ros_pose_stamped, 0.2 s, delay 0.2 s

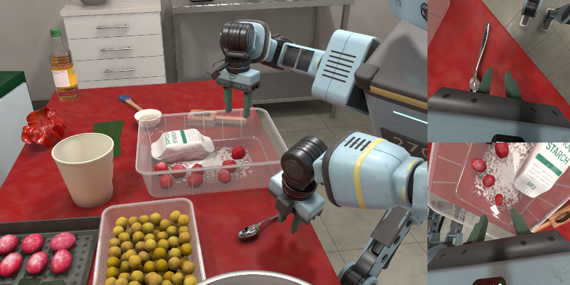R 276 -475 161, 0 0 -100, 22 -98 0, 50. L 417 -155 43, -14 -23 -96, -1 97 -23, 26. Camera 989 284 656, -55 -67 -50, -76 65 -2
right_pose: {position: {x: 0.2759, y: -0.4745, z: 0.1611}, orientation: {x: 0.994, y: 0.109, z: -0.001, w: 0.000}}
right_gripper: {position: 0.0503}
left_pose: {position: {x: 0.4175, y: -0.1555, z: 0.0425}, orientation: {x: -0.004, y: -0.991, z: 0.117, w: 0.070}}
left_gripper: {position: 0.0260}

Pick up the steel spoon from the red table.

left_pose: {position: {x: 0.4181, y: -0.1617, z: 0.0454}, orientation: {x: -0.009, y: -0.989, z: 0.127, w: 0.071}}
